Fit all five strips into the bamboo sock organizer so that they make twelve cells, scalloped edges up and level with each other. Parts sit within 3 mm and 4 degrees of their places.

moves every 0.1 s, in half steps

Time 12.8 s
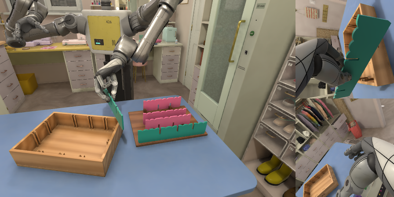C529 R359525454568542440428520434104t509490633i525612635m507613635r489613631e277542531 L460572383531574440588503548001t517458634i526441636m507441635r489453560e526476460

L441504474499438497500t499489496e381506444
L440502476499438497500t499489496e392528447
L440504476499440497500t499489496e399550448
L441506474496440498500t499489496e399560452
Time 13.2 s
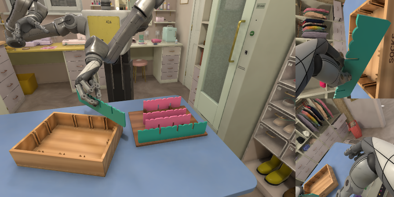C529 R359525454568542440428520434104t509490633i525612635m507613635r489613631e277542531 L449573377554574459559502581001t517458634i526441636m507441635r489453560e505480450

L443508475498440499500t499489496e381554461
L441508474498440499500t499489496
L438512473498446499500t499489497
L436516472498456499500t499489497
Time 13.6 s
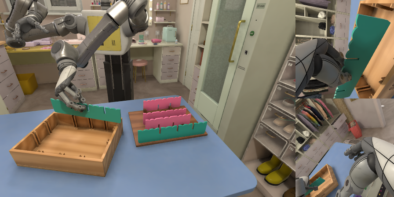C529 R359525454568542440428520434104t509490633i525612635m507613635r489613631e277542531 L437575372566573483522502597001t517458634i526441636m507441635r489453560e480490444

L449518478498472499500t499489496
L468516489498488499500t499489496
L486510496t499489496
Lt499489496
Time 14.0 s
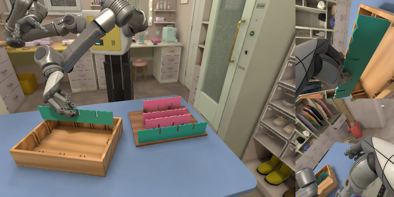C529 R359525454568542440428520434104t509490633i525612635m507613635r489613631e277542531 L430579370568573489513502599001t517458634i526441636m507441635r489453560e467498444

Lt499489496
Lt499489496
Lt499489496
Lt499489496
